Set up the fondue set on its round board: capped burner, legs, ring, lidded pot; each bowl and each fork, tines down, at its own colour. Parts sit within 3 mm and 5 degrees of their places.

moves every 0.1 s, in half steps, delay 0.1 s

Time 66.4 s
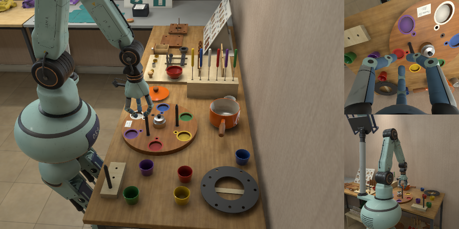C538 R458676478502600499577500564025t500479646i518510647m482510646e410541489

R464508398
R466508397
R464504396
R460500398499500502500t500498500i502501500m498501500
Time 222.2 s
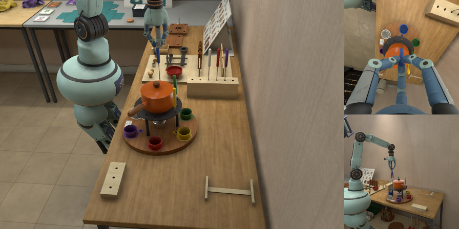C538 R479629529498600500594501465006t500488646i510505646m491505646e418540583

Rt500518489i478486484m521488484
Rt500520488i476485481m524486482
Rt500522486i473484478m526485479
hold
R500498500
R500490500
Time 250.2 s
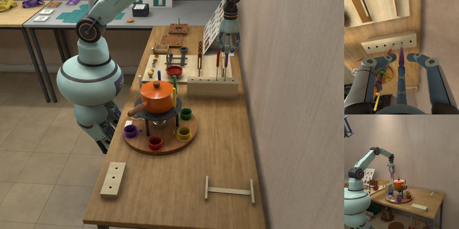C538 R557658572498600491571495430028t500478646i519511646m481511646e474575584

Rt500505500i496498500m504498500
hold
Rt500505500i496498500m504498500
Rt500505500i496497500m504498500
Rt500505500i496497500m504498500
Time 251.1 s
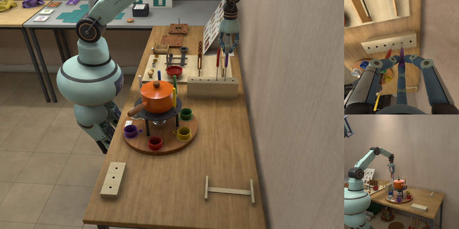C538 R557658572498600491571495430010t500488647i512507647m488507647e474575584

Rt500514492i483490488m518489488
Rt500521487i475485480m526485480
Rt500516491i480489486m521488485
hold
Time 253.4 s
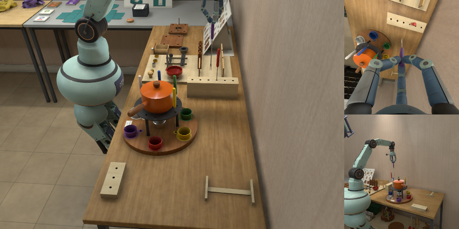C538 R534614554499600493594498466006t500490645i510506646m490506646e451554579

R424472445500464503500
R422474447500462503500
R420474447500462503500
R420476447502464504500
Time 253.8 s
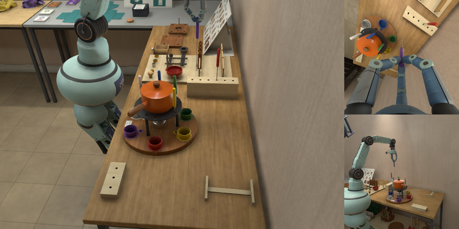C538 R515608541500600494600500497006t500490645i510506646m490506646e434545579

R418478449502464504500
R417480451502462501500
R416482452502462501500
R415484454500462503500
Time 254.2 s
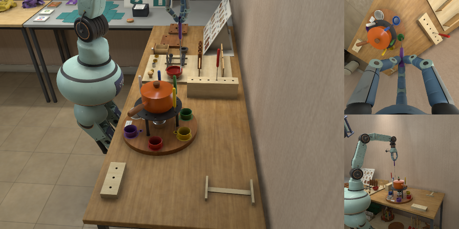C538 R500603531501600496598500521006t500490645i510506646m490506646e426542580

R413486453500462503500
R412488454499462502500
R412492454499464502500
R413496453500464503500
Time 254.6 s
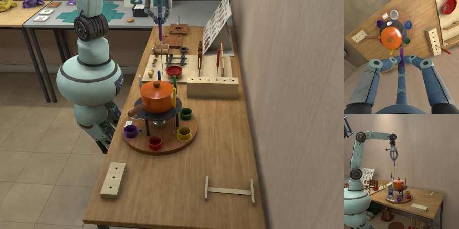C538 R478600520501600497586500550006t500490645i510506646m490506646e416540584

R414502451500462503500
R418510449500462503500
R432520451500466503500
R449534451499468502500
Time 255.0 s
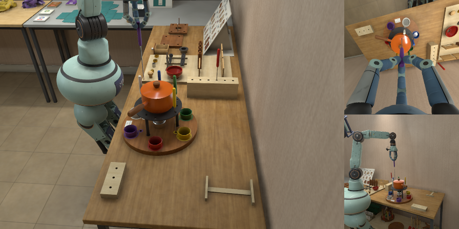C538 R462601511501600498572500570006t500490645i510506646m490506646e414539584

R472554450500468500500
R491570454500468500500
R504580463499466502500
R512580477499468502500
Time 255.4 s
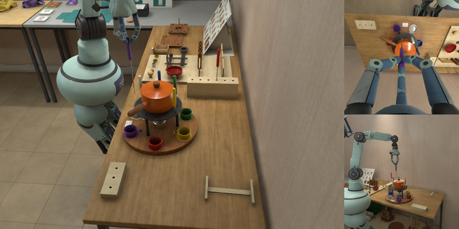C538 R455612500502600500553499585006t500490645i510506646m490506646e416540578

R511564488500476500500
R505544496500484500500
R500522500500492500500
R500506500
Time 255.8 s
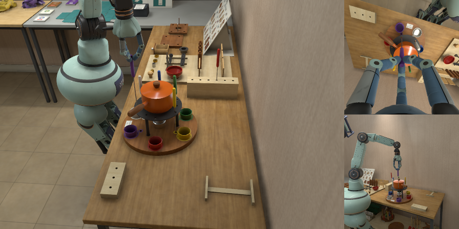C538 R457627497501600500535499594006t500490645i510506646m490506646e419542572

hold
hold
R504500498
R508502496
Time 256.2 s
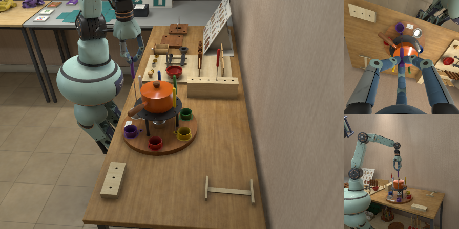C538 R457627497501600500535499594006t500490645i510506646m490506646e419542572

R505504496
R501506498
R500510500
R500514500
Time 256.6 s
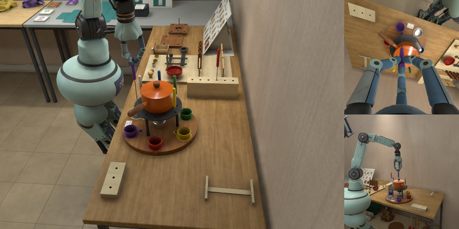C538 R458628496501600500535499594006t500490645i510506646m490506646e420542571

R500510500
hold
hold
R499514502
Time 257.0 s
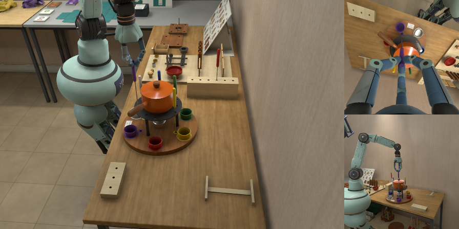C538 R458630496501600500535499594006t500490645i510506646m490506646e420542571

R497530500
R498542499
R498546499
R500550500i474484479
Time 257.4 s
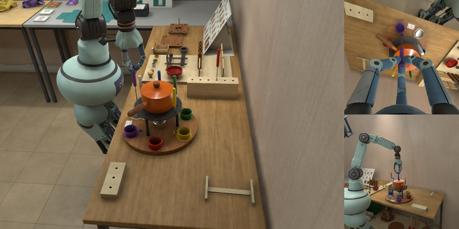C538 R457637496501600501535499594006t500490645i510506646m490506646e421543569

R500552500
R500554500
R498552499
R498544499
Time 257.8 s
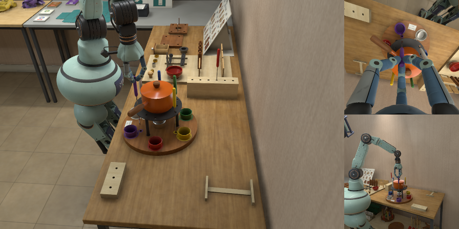C538 R457648496501600501534499594006t500490646i510505646m490506646e423544565

R500534500
R502518501
hold
hold
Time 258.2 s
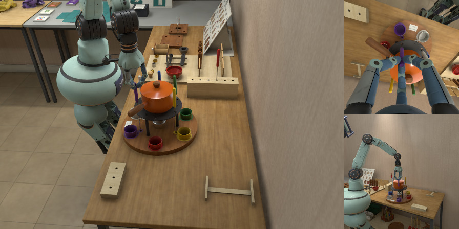C538 R457654496501600500535499594006t500490646i510505646m490506646e424546563

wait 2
R499500502
hold
R502504501
R502510501
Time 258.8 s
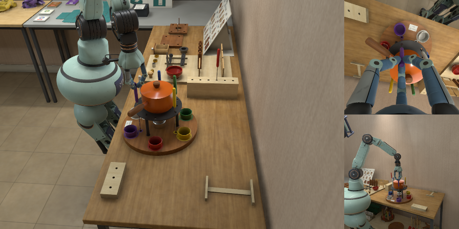C538 R457654497501600500535499594006t500490646i510505646m490506646e424546563

R500514500
R500510500
hold
R500500500
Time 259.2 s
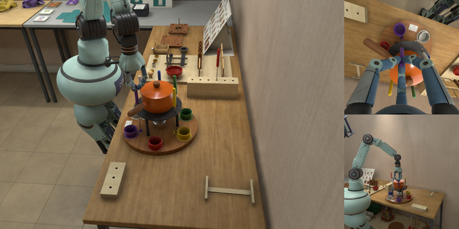C538 R457657497501600500535499594006t500490646i510505646m490506646e425546562

hold
R498502499
R497508500498500499500
R494512501500500497500
R494508501
R498504499t499517490i479488485m521486484
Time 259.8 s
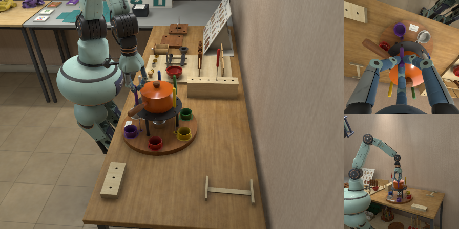C538 R457658497502600500535499594006t500490646i510505646m490506646e425546561

Rt500506497i492496496m508495496
Rt500499500i501500500m499500500
Rt500497500i503501500m498502500
Rt500495500i504502500m496502500
Rt500494500i505503500m495503500
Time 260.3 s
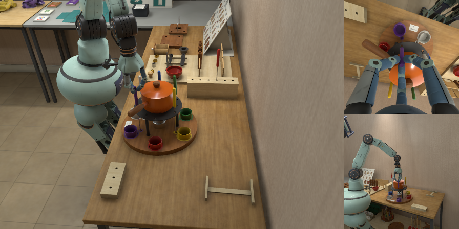C538 R456658497502600500534499594011t500487646i512506646m488507646e425546561

Rt500495500i504503500
hold
R500498500t500497500i503502500m498501500
R500494500m498501500
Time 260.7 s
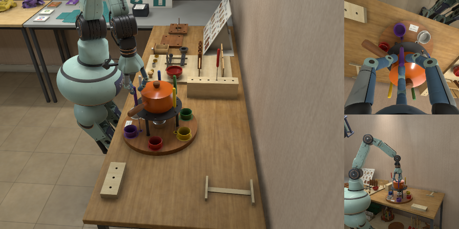C538 R456659497502600500534499594022t500481646i516509646m484509646e425546561

R500488500t500498501i501501501
R500474500
R505460503500502500500
R522460518500514500500
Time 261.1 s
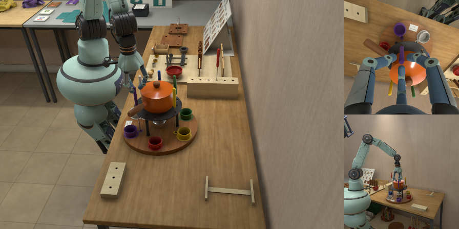C538 R456655497502600500535499594026t500479647i518510647m482510646e424546563

R540468533500526500500
R553478543500534500500
R558484546500536500500
R560490550500538500500
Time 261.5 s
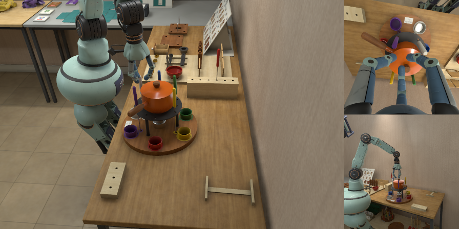C538 R464648503502600499550500587026t500479647i518510647m482511646e424544569

R560492550500538500500
R560494550500538500500
R560496550501538498500
R559500552501536498500
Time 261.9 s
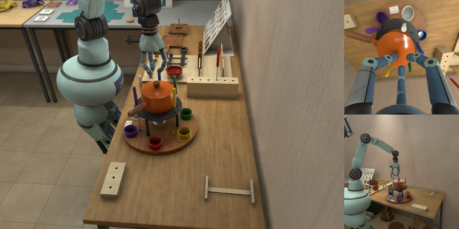C538 R477646513501600498572501569026t500479647i518510647m482511646e426543573

R557502551500536500500
R557502551500538500500
R560500550501538498500
R557502551501536498500
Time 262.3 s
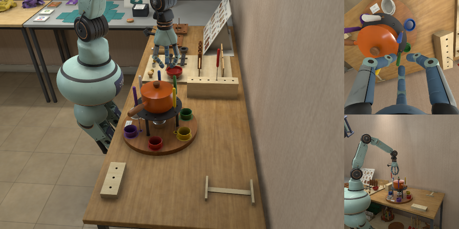C538 R491646526500600497590501543026t500479647i518510647m482511646e430544575

R557504551501536498500
R557502551501538498500
R559502552501538498500
R557504551498536499500
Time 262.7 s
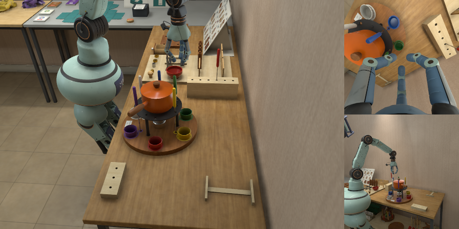C538 R502647536500600496598501520026t500479647i518510647m482511646e434546576

R558502549498536499500
R557502551501538498500
R559502552501538498500
R558502549498536499500
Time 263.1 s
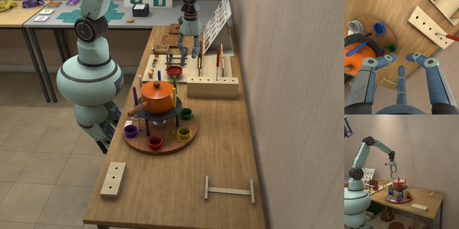C538 R516647548499600496599500489026t500479647i518510647m482511646e444550578

R558502549498536499500t500499500i501500500
R559500552500538497500
R560500550500538497500
R558498549500536497500
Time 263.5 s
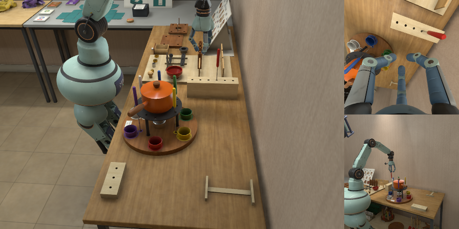C538 R528648558499600495594499465027t500478647i519510647m482511646e450553580

R560498547500536497500
R558498546500536497500
R555498544498534499500
R541500532498526499500
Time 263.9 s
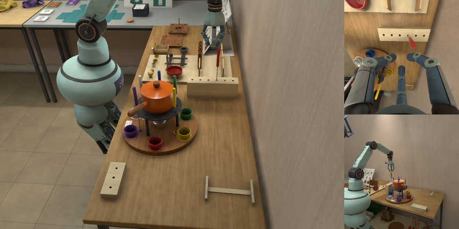C538 R541647568498600494581498441027t500478647i519511647m482511646e459560583

R526504521501516498500
R511504508501508498500
R503500502
hold
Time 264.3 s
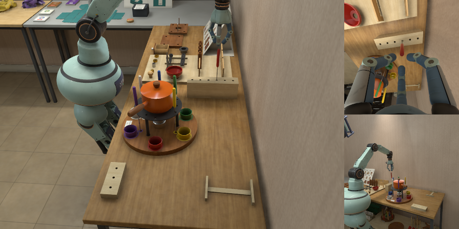C538 R547648573498600494571497430027t500478647i519511647m482511646e464564585

hold
R500524500498500499500
R500548500497500498500
R500554497
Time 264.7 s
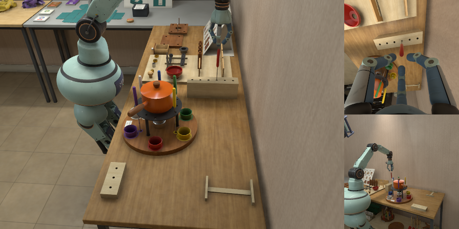C538 R547651573499600493571496430027t500478647i519511647m482511646e465565585

R500542497
R500524497
hold
R500502500
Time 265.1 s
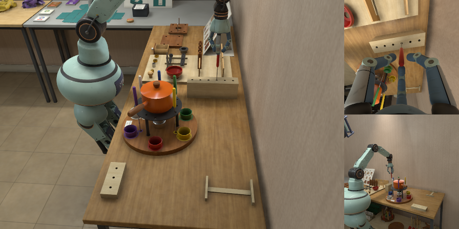C538 R547658573499600492571495430027t500478647i519511647m482511646e466566585

Rt500506500i495497500m504498500
R500500500
Rt500506499i495497499m504498500
Rt500506499i494497499m504498500
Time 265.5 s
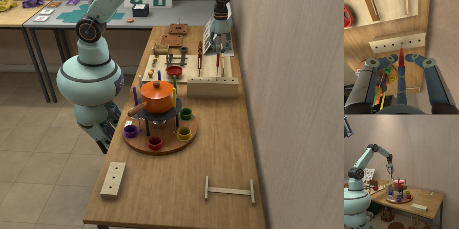C538 R547658573499600492571495430019t500483647i515508647m485509646e466566585

Rt500505500m504498500
Rt500504500i496498500m504497500
Ri498499500m504497500
Rt500508496i489494494m510494494
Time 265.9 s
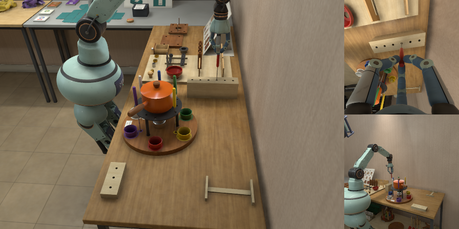C538 R547658573499600492571495430010t500488647i511506647m488507647e466566585

Rt500516490i479488485m521488485
Rt500523485i471484476m528484476
Ri473484478m527484478
hold
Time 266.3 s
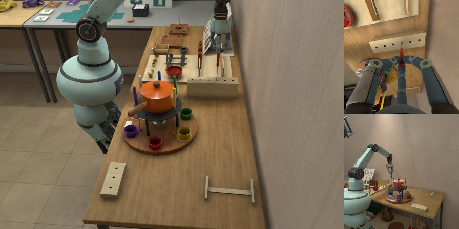C538 R547658573499600492571495430006t500490645i509505646m490506646e466566585

Rt500521487
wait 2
R500478500
R500454503
R499432504
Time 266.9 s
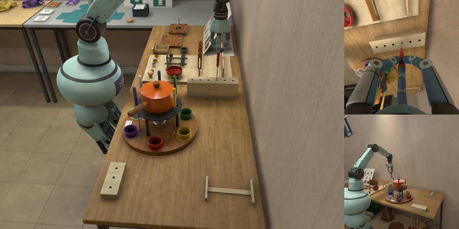C538 R547657573499600492571495430006t500490645i510505646m490506646e466565585

R499420504
R499416502
R499416502
R497422498499502502500
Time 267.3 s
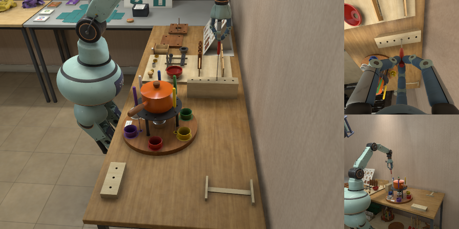C538 R547640573500600492571495430006t500490645i510505646m490506646e462562585

R493430490500508500500
R482454467501520498500
R472478446501532498500
R468488435501538498500
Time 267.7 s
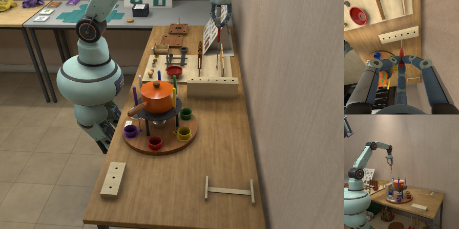C538 R545626570499600492566495425006t500490645i510505646m490506646e459559584

R466490434500538497500
R466494434500536497500
R468494435501536498500
R468494435501536498500
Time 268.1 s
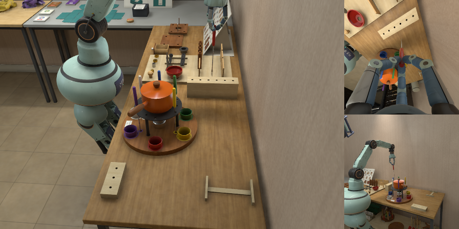C538 R538624556500600493543494410006t500490645i510505646m490506646e454556580

R468494435500538497500
R466496434501538498500
R469496433501536498500
R470496432500536500500
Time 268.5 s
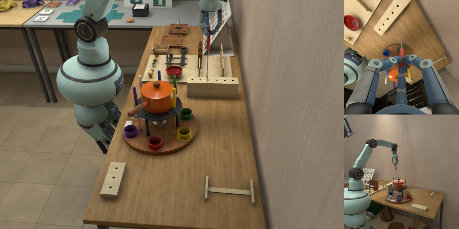C538 R531623542499600495515495401006t500490645i510505646m490506646e450554575

R469496433500536500500
R467498432500538497500
R466498434500538497500
R468496435501536498500
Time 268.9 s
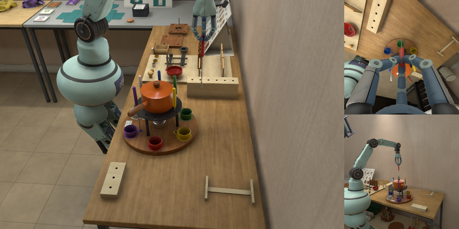C538 R524622527499600495487495401006t500490645i510505646m490506646e447554570

R468498435500536500500
R467500432500538500500
R466500434500538500500
R464500437501536498500
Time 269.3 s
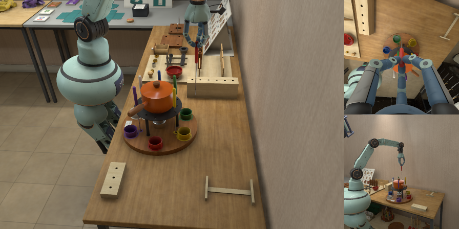C538 R517622513499600496460496408006t500490645i510505646m490506646e446554564

R461500438500536497500
R458500438498538499500
R457502440500536500500
R454504445500536500500
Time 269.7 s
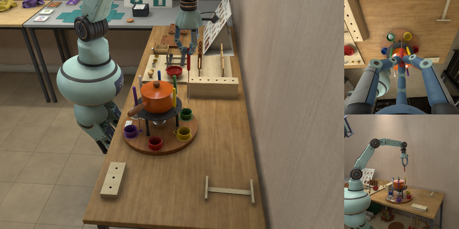C538 R508622499500600497436497423006t500490645i510505646m490506646e444555558

R450504447500538500500
R444502455501536498500
R438506463501536498500
R433508474500538500500
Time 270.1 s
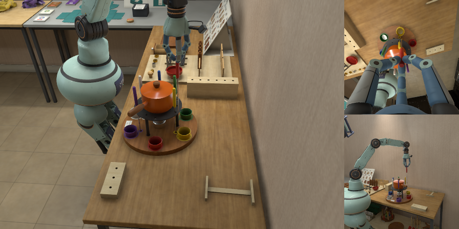C538 R497623487500600498417498444006t500490645i510505646m490506646e440555554

R431510483500538500500
R433510494502536501500
R437512502502532501500
R452512505500524500500
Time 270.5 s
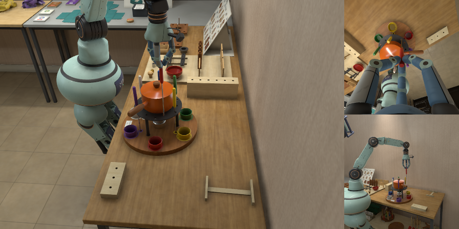C538 R482625483500600499405499469006t500490645i510505646m490506646e433552555

R469512505500516500500
R485508504500510500500
hold
R502500501500500503500
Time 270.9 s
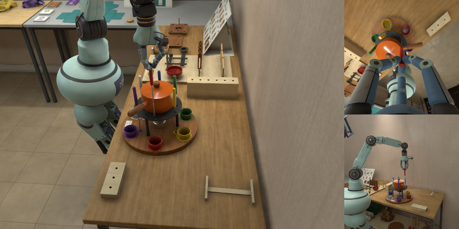C538 R475627484500600499402500483006t500490645i510505646m490506646e430549557

hold
R500500500
hold
R502502497
